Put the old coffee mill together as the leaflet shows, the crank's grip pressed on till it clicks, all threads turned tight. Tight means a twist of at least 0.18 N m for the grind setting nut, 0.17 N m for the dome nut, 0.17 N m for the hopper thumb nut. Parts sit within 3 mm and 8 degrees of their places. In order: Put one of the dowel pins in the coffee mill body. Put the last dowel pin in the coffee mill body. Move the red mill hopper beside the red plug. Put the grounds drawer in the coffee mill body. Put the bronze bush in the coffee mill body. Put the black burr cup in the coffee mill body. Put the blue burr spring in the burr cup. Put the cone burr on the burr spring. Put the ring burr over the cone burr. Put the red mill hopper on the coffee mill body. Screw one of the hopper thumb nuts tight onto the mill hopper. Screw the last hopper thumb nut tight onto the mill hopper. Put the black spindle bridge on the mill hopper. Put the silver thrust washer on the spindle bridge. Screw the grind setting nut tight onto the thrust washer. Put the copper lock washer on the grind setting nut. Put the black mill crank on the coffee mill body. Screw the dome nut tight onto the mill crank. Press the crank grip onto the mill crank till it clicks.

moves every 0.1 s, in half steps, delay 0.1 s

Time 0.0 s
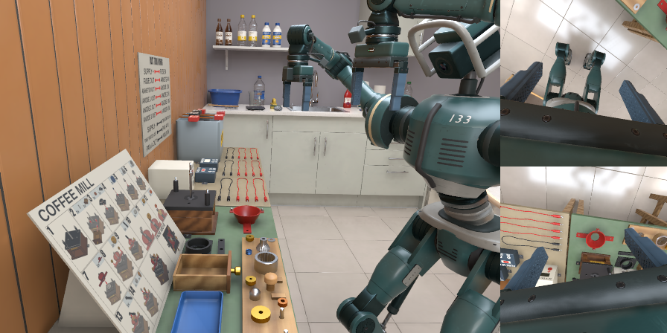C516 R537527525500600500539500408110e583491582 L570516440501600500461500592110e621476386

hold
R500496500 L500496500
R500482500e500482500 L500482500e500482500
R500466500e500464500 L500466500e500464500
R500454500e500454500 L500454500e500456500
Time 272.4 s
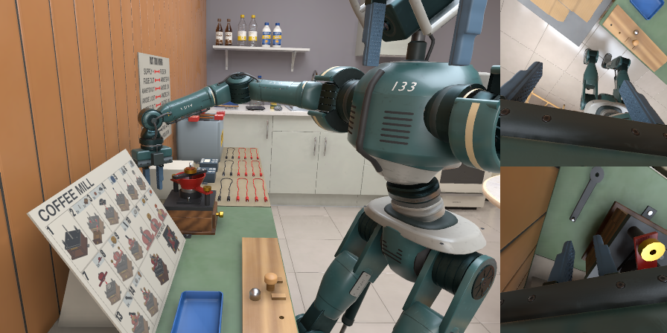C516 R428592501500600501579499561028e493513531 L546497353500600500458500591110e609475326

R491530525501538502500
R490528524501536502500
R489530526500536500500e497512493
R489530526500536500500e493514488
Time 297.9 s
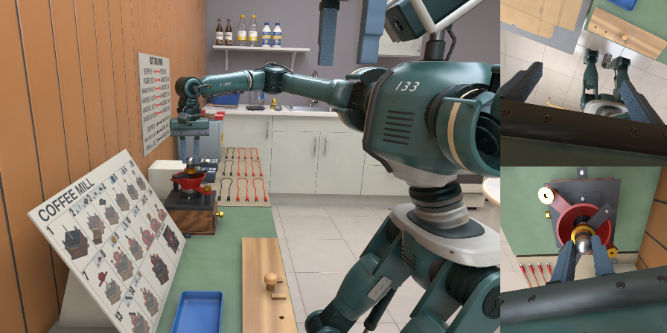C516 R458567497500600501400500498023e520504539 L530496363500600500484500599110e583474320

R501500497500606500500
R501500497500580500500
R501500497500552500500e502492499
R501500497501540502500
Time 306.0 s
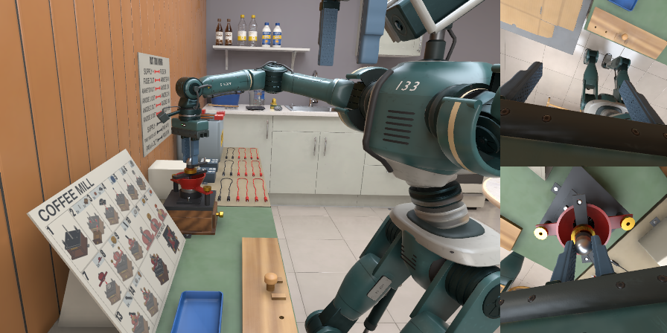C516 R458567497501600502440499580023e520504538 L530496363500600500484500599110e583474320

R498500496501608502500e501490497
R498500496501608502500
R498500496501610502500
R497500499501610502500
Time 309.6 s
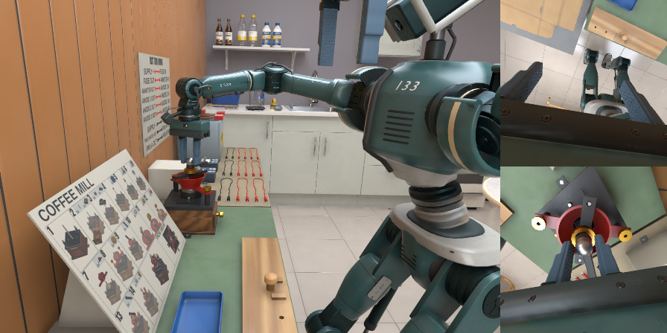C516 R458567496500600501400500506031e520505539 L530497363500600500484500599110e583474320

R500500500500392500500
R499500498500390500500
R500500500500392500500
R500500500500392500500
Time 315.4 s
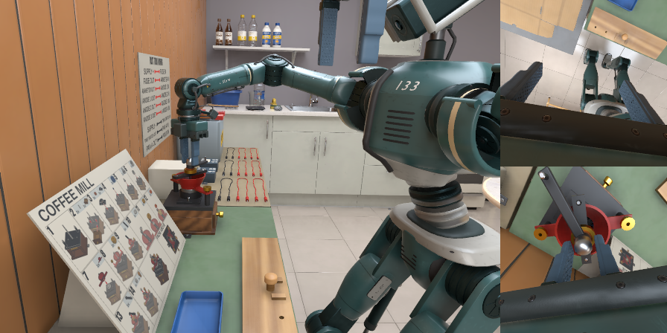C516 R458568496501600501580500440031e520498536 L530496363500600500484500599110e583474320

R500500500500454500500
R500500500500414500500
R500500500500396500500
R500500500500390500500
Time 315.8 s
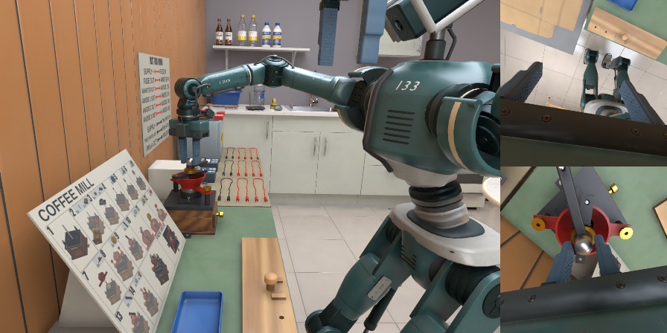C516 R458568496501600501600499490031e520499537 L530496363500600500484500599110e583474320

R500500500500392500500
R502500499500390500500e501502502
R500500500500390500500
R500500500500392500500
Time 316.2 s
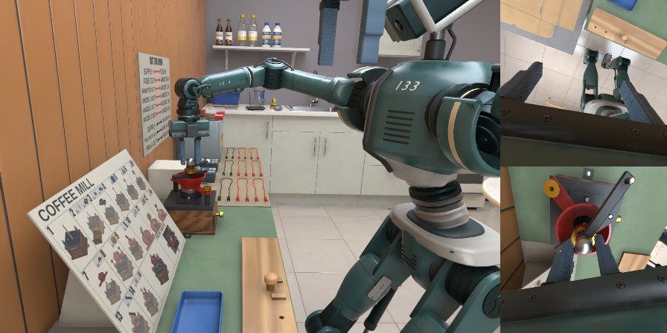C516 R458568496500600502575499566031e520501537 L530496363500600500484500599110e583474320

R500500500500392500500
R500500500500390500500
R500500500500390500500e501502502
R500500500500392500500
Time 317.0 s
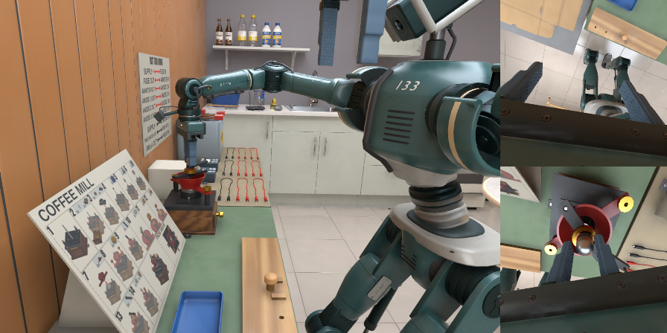C516 R458568496500600501436499577031e520504538 L530496363500600500484500599110e583474320

R500500500498392501500
R500500500498390501500
R500502500500392500500
R500500500500392500500
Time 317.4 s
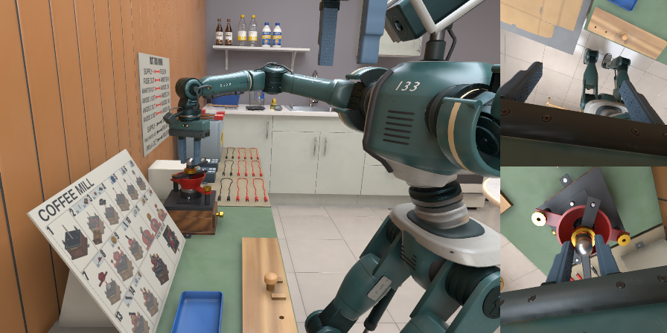C516 R458568496500600501400500505031e520505539 L530496363500600500484500599110e583474320

R500500500500392500500e497500497
R500500500500390500500
R499500498500390500500
R500500500500392500500
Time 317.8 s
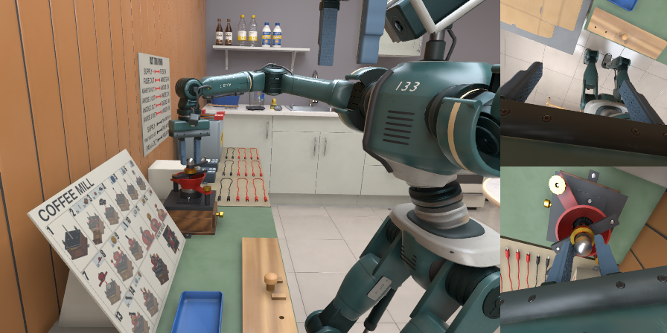C516 R458568496500600500436500423031e520506539 L530496363500600500484500599110e583474320

R500500500500392500500
R502500499500392500500e500500500
R500500500500392500500
R500500500500398500500
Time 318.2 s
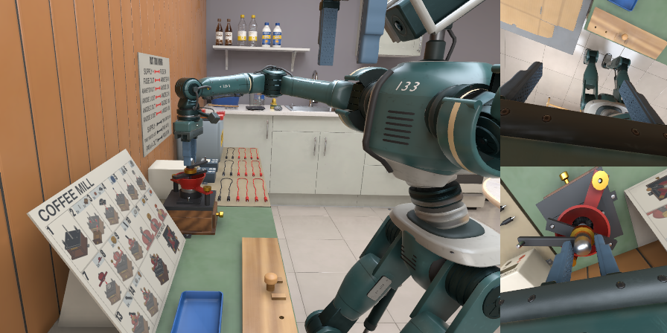C516 R458568496500600500502500400031e520507539 L530496363500600500484500599110e583474320

R500502500500438500500
R500500500500478500500
hold
R500500500500500500469
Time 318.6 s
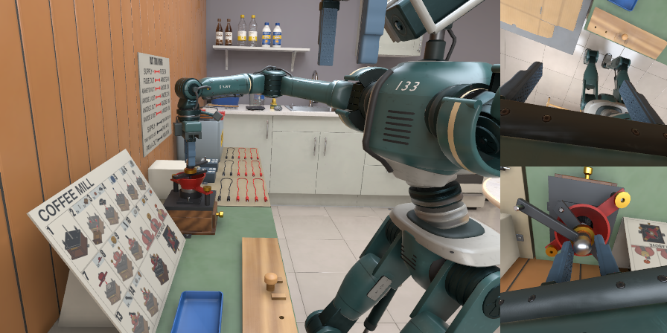C516 R458568496501600500540500408031e520507539 L530496363500600500484500599110e583474320

hold
hold
hold
hold
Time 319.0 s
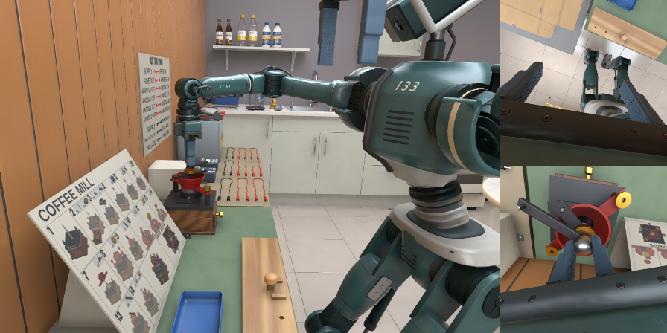C516 R458568496500600500540500408023e520507539 L530496363500600500484500599110e583474320

hold
R502500499500546500500
R502500499500592500500
R501500497500608500500e499492498
R501500497500610500500
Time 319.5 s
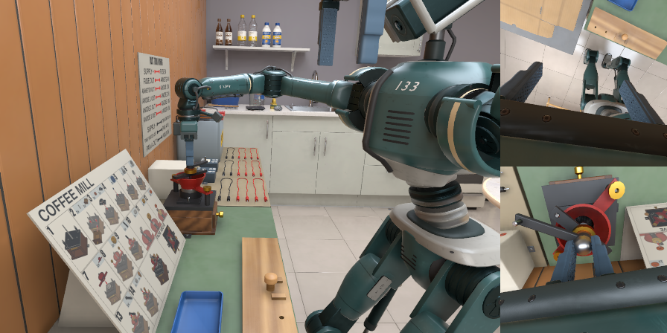C516 R458568496500600500497500400023e520507539 L530496363500600500484500599110e583474320

R501500497500610500500
R501500497500610500500
R501500497500610500500e498490496
R500500496500606500500
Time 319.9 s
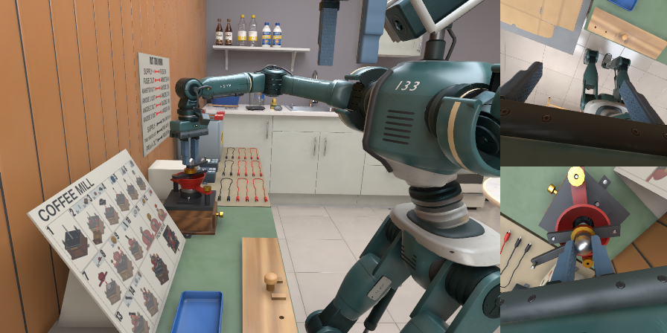C516 R458568497500600501419500442023e520506539 L530496363500600500484500599110e583474320

R500500496500580500500
R500500496500552500500
R500500496500540500500
R500500496500538500500
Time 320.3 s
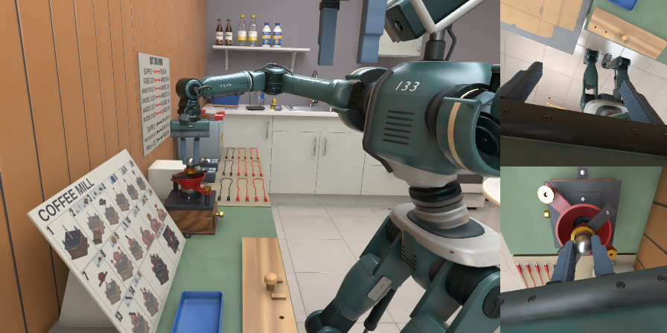C516 R458568497500600501401500485023e520505539 L530496363500600500484500599110e583474320

R500500496500536500500
R500500496498542501500
R498500496498568501500
R498500496500594500500
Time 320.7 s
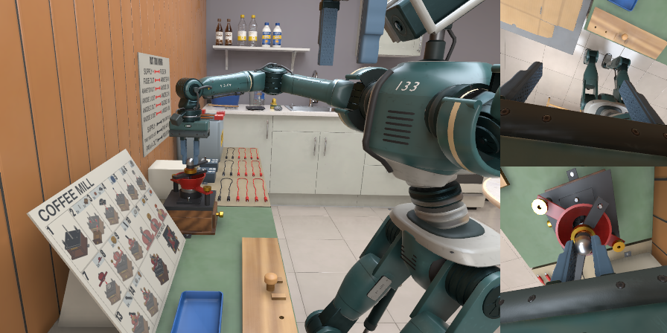C516 R458568497500600501401500513023e520505539 L530496363500600500484500599110e583474320

R498500496500608500500e497486493
R498500496498610501500
R498500496498610501500
R498500496500610500500
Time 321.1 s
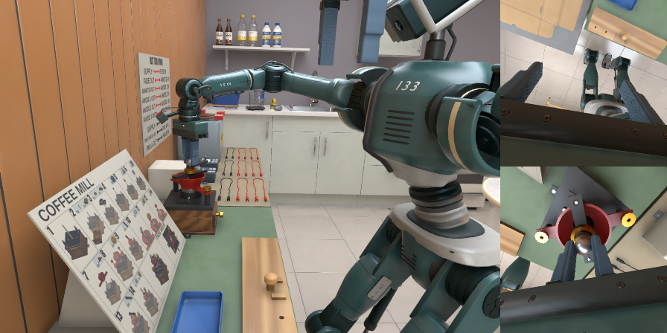C516 R458568497500600502440499580023e520503538 L530496363500600500484500599110e583474320

R497500497501610502500
R497500497501612502500
R497500497501612502500
R497500499501610502500e500488496
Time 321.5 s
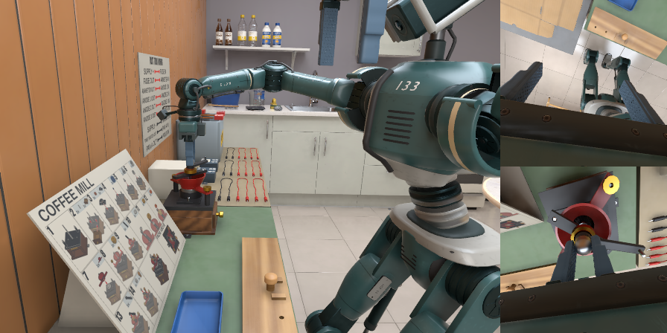C516 R458568496500600502528498596023e520502538 L530496363500600500484500599110e583474320

R497500499501610502500
R497500499500610500500
R497500499500608500500
R497500499500610500500
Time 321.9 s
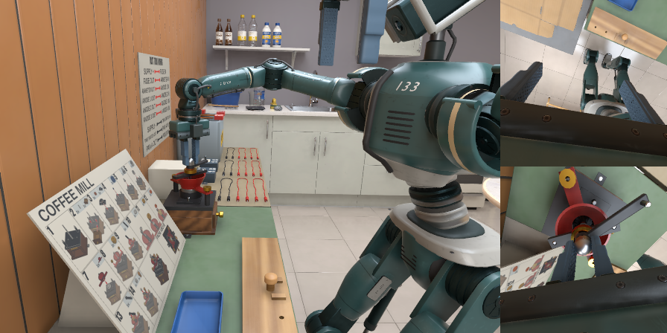C516 R458568496501600501584499554023e520501537 L530496363500600500484500599110e583474320

R498500501500610500500
R500500500500610500500e500486496
R500500500500608500500
R500500500500600500510
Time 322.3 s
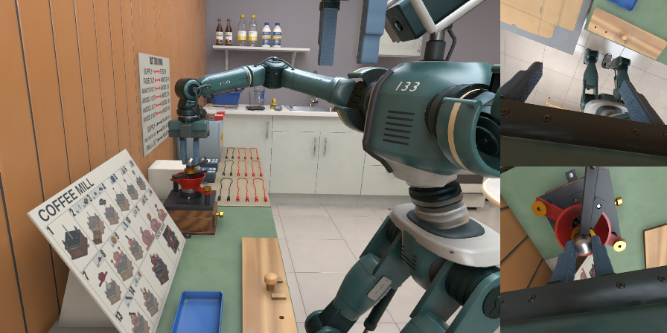C516 R458568496501600501593500464023e520498536 L530496363500600500484500599110e583474320

R500500500500562500508
R500500500500522500500
hold
R500500500500492500500
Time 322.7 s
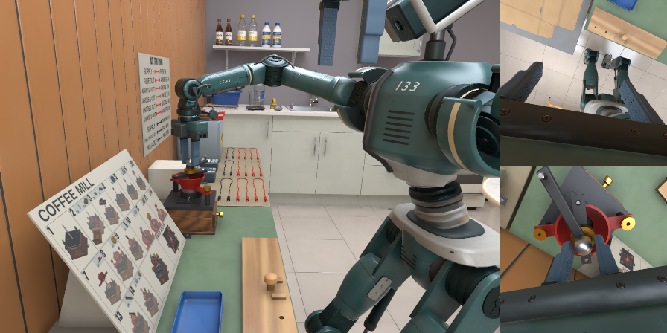C516 R458568496501600501580500440031e520498536 L530496363500600500484500599110e583474320

R500500500500454500500
R500500500500414500500
R500500500500394500500
R500500500500392500500
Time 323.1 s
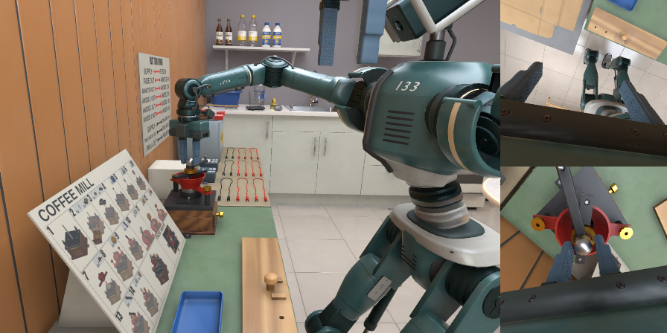C516 R458568496501600501598499479031e520500537 L530496363500600500484500599110e583474320

R500500500500390500500e501502502
R500500500500392500500
R500500500500390500500
R500500500500392500500
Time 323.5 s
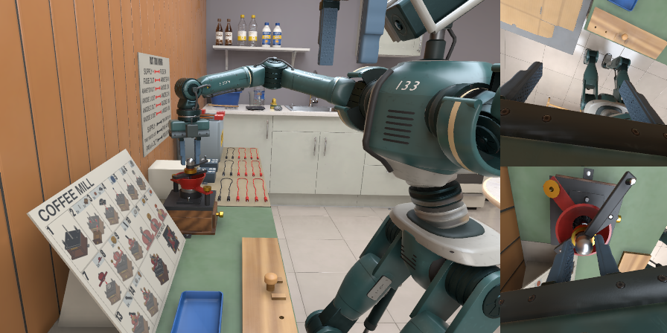C516 R458568496501600501582499558031e520501537 L530496363500600500484500599110e583474320

R500500500500390500500
R500500500500392500500
R500500500500392500500e501504502
R500500500500392500500
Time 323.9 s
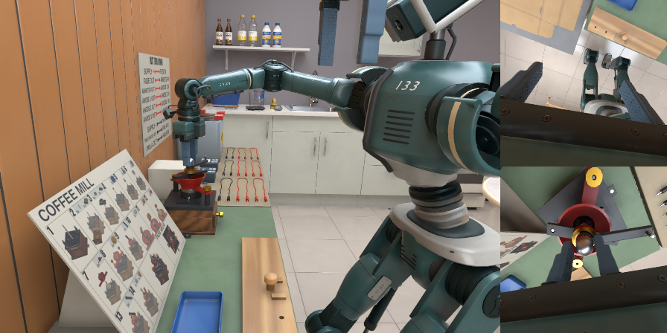C516 R458568496500600502503498600031e520503538 L530496363500600500484500599110e583474320

R500500500500392500500
R500500500500392500500
R500500500498392501500e501500502
R500500500500392500500
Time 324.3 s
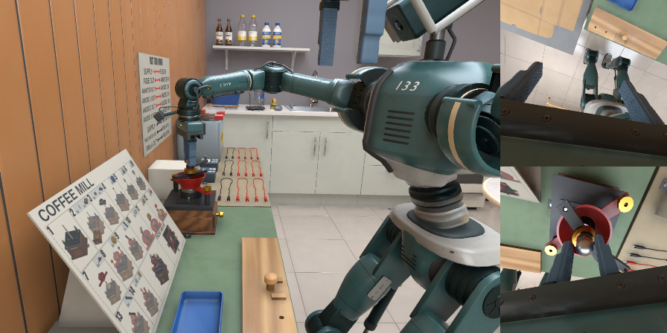C516 R458568496500600501429499570031e520504538 L530496363500600500484500599110e583474320

R500500500500392500500
R500502500499390498500
R500500500500392500500
R500498500500392500500
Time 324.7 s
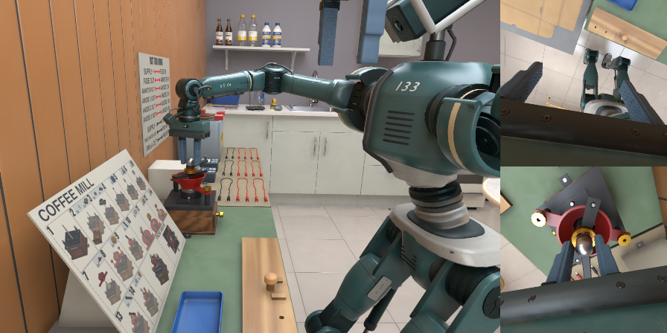C516 R458568496500600501400500506031e520505539 L530496363500600500484500599110e583474320

R500500500500392500500e500500500
R500500500500392500500
R500500500500390500500
R500502500500390500500
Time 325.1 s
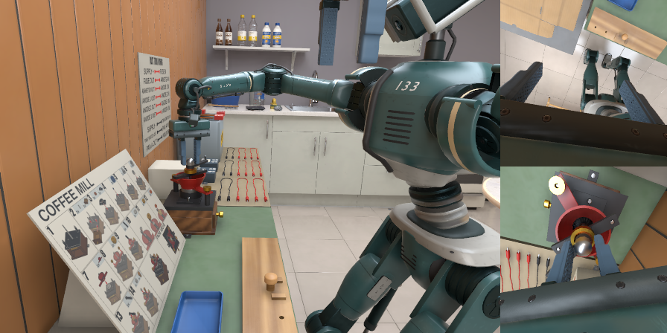C516 R458568496500600501428500431031e520506539 L530496363500600500484500599110e583474320

R500500500500392500500
R500500500500392500500e500502500
R500500500500392500500
R500498500500398500500
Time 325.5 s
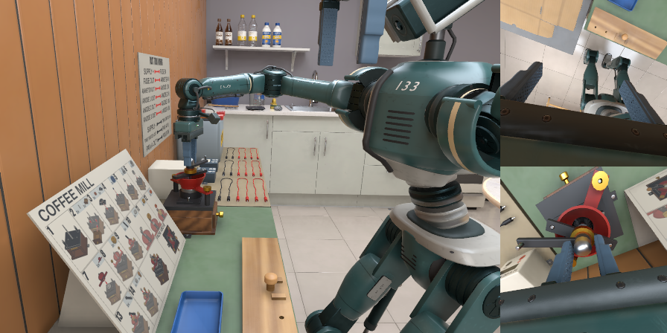C516 R458568496500600500502500400031e520507539 L530497363500600500484500599110e583474320

R500500500500438500500
R500500500500478500500
hold
R500500500502500499469
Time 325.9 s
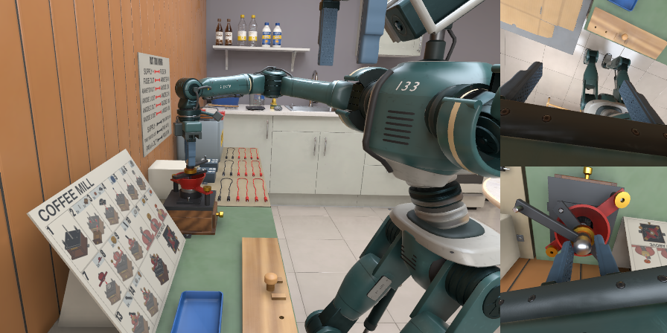C516 R458568496500600500540500408031e520508539 L530496363500600500484500599110e583474320

hold
R500500500500502500500
hold
hold
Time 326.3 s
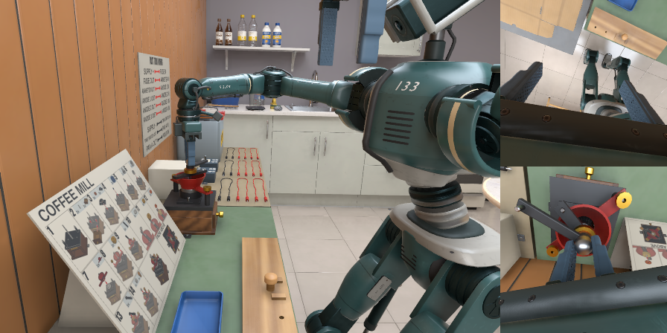C516 R458568496500600501539501408023e520508539 L530496363500600500484500599110e583474320

hold
R501500497500546500500
R501500497500590500500e499494498
R501500497498606501500
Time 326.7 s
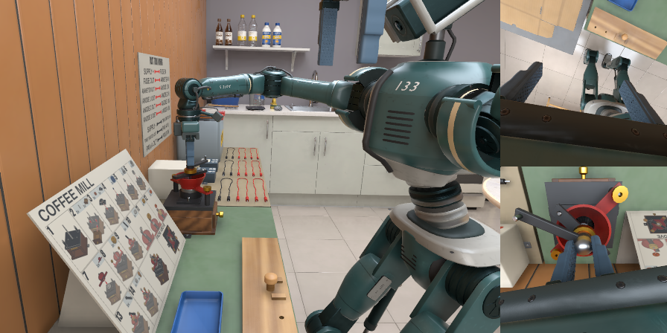C516 R458568496500600501507501400023e520507539 L530496363500600500484500599110e583474320

R501500497498610501500
R501500497500610500500e499494498
R501500497500610500500
R501500497498610501500
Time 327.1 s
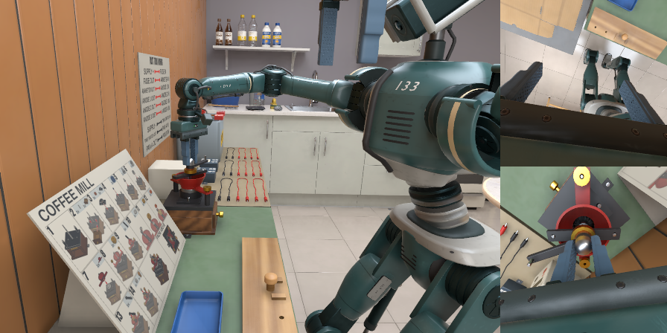C516 R458568497500600501432501427023e520506539 L530496363500600500484500599110e583474320

R500500496498610501500e499492498
R500500496500610500500
R498500496500610500500
R498500496498608501500
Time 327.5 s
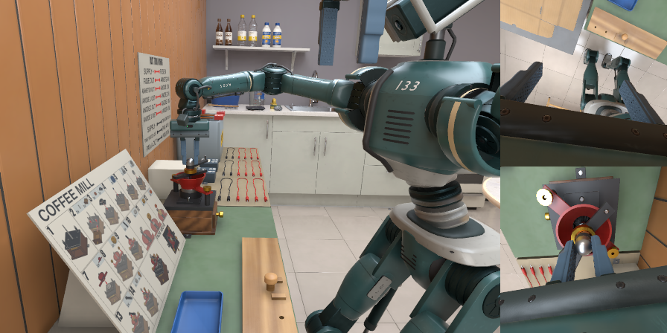C516 R458568497500600501400500501023e520505539 L530496363500600500484500599110e583474320

R498500496498608501500
R498500496500610500500e501490497
R498500496500610500500
R498500496501610502500
